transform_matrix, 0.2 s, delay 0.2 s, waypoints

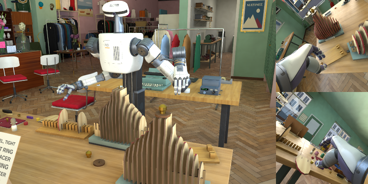R 272 -387 143, 80 8 -60, 59 6 80, 61, tips 15 10 125, 24 86 126, 6 86 126, -10 40 66, -21 39 60. L 284 547 300, 0 0 -100, -88 -47 0, 23, tips 15 -28 124, 23 -66 126, 6 -66 125, -10 -40 66, -22 -39 60. Base. Camera 1473 1045 637, -82 -51 -26, -53 85 -1
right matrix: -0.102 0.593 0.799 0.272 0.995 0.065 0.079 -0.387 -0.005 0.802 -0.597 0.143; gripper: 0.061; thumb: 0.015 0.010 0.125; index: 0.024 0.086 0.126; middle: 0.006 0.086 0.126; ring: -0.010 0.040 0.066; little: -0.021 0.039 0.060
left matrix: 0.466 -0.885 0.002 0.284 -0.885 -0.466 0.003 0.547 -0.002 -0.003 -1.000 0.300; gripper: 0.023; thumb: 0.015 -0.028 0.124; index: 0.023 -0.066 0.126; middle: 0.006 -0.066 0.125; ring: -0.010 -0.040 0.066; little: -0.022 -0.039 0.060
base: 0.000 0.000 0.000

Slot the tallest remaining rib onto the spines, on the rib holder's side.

right matrix: -0.105 0.459 0.882 0.259 0.994 0.051 0.091 -0.390 -0.003 0.887 -0.462 0.088; gripper: 0.030; thumb: 0.015 0.024 0.125; index: 0.024 0.067 0.126; middle: 0.006 0.067 0.126
left matrix: 0.466 -0.885 0.002 0.285 -0.885 -0.466 0.004 0.547 -0.002 -0.004 -1.000 0.301; thumb: 0.015 -0.027 0.125; middle: 0.005 -0.066 0.125; ring: -0.010 -0.040 0.067; little: -0.021 -0.039 0.060
